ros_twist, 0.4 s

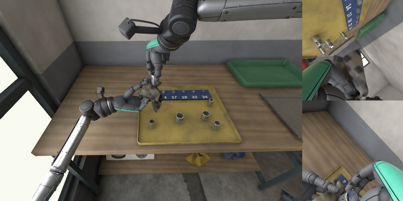R 505 -16 237, 0 1 -100, 96 29 0, 18, tips 13 28 124, 23 61 125, 6 62 125, -10 43 56, -22 42 51. L 509 6 192, 14 -66 73, -16 72 68, 0, tips 13 -37 125, 19 -51 126, 3 -49 125, -12 -47 122, -28 -49 109. Base. Head -1 39. Camera 127 -2 488, 71 -1 -70, -1 -100 0

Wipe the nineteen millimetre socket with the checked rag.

right_twist: {linear: {x: 0.000, y: -0.003, z: 0.000}, angular: {x: 0.01, y: 0.01, z: -1.86}}
right_gripper: {position: 0.003}
right_thumb: {thumb_x: 0.000, thumb_y: 0.000, thumb_z: 0.000}
right_index: {index_x: 0.000, index_y: 0.000, index_z: 0.000}
right_middle: {middle_x: 0.000, middle_y: -0.004, middle_z: -0.001}
right_ring: {ring_x: 0.000, ring_y: 0.000, ring_z: 0.000}
right_little: {little_x: 0.000, little_y: 0.000, little_z: 0.000}
left_twist: {linear: {x: -0.008, y: 0.004, z: 0.001}, angular: {x: 0.00, y: -0.01, z: 0.31}}
left_gripper: {position: 0.000}
left_thumb: {thumb_x: 0.000, thumb_y: 0.000, thumb_z: 0.000}
left_index: {index_x: 0.000, index_y: 0.000, index_z: 0.000}
left_middle: {middle_x: 0.000, middle_y: 0.000, middle_z: 0.000}
left_ring: {ring_x: 0.000, ring_y: 0.000, ring_z: 0.000}
left_little: {little_x: 0.000, little_y: 0.000, little_z: 0.000}
cmd_vel: {linear: {x: 0.000, y: 0.000}, angular: {z: 0.000}}
head: {pan: 0.00, tilt: 0.00}
